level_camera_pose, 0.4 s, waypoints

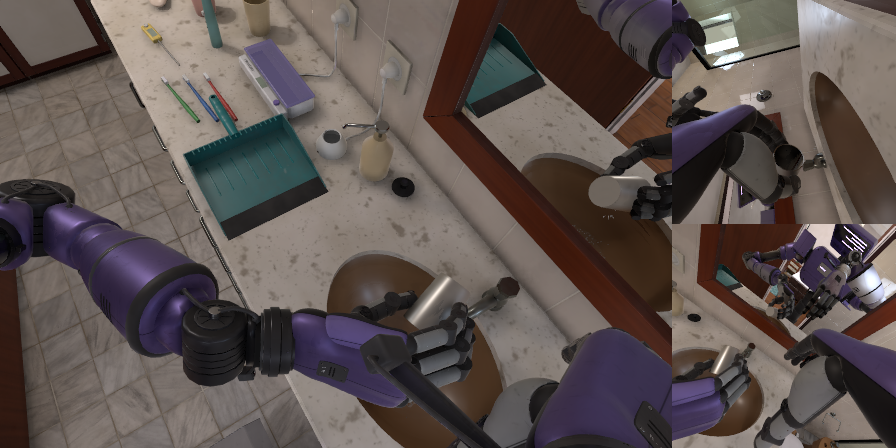R 223 491 35, 0 100 0, 86 0 52, 168, tips 26 -19 216, 37 182 218, 7 183 219, -22 184 213, -49 181 180. L 174 661 183, 72 36 59, -69 21 70, 61, tips 27 -39 217, 37 -126 220, 7 -126 219, -22 -121 213, -48 -124 191. Camera 780, 3 88 47, 100 -4 0
R556623259500600500586500552168t500500500i500500500m500500500r500500500l500500500 L544665296572536559431521570061t500500500i500500500m500500500r500500500l500500500

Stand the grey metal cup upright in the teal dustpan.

L543659296580510559441498581046t501485497i500511498m500504499
